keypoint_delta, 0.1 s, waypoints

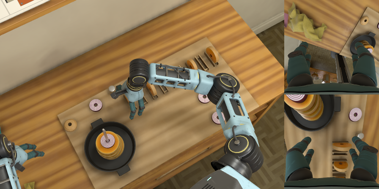R -74 1268 499, -21 97 -13, -50 1 86, 100, tips 19 -58 131, 19 58 131, -19 58 131, -19 -58 131. L -400 1115 223, 0 100 0, 62 0 78, 112, tips 19 66 131, 19 -66 131, -19 -66 131, -19 66 131. Base. Camera 1408, -2 92 39, 100 2 0

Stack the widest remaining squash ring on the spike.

R467505508550509526546508534t500500500i500500500m500500500r500501501 L500500500500500500500500500 B500500500
